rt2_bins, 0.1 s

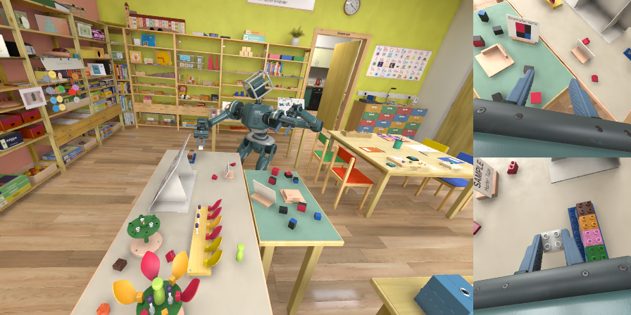R 614 -118 99, 52 48 -71, 67 -75 -1, 30. L 416 409 303, 74 -11 -67, -16 -99 -1, 56. Base. Camera 1610 866 695, -75 -49 -44, -58 81 9

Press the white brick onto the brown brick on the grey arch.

0 141 121 125 127 128 126 254 128 128 128 128 128 128 125 128 128 128
